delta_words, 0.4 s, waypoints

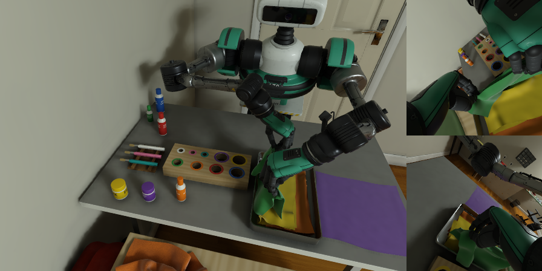R 231 507 601, 0 100 1, 98 1 -22, 0, tips 16 43 122, 21 56 125, 4 52 124, -12 50 122, -28 52 109. L 195 505 445, 0 100 0, 97 0 -22, 0, tips 12 -48 121, 20 -55 126, 4 -57 126, -13 -49 121, -28 -51 110. Base. Camera 630, 1 61 79, 100 -1 0

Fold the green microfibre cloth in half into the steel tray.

R right 22 down 24 near 5 tipaway 0t501514494i499490496m500496498r500500500l500501500 L right 22 down 24 near 5 tipaway 0t507473484i499521490m501513494r500500500l500500500 B500500500
